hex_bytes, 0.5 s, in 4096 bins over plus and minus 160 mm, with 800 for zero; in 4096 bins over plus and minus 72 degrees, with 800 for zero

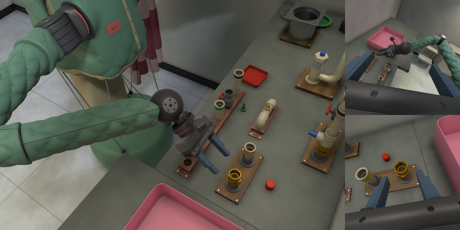R 71 703 412, 63 64 -43, -56 0 -83, 52. L 165 364 807, -44 26 -86, -90 -18 40, 110. Base. Camera 817, -6 77 64, 100 8 0

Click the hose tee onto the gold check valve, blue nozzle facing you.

51555244C7CE80081C86F7FF7FC803800800800000800800801
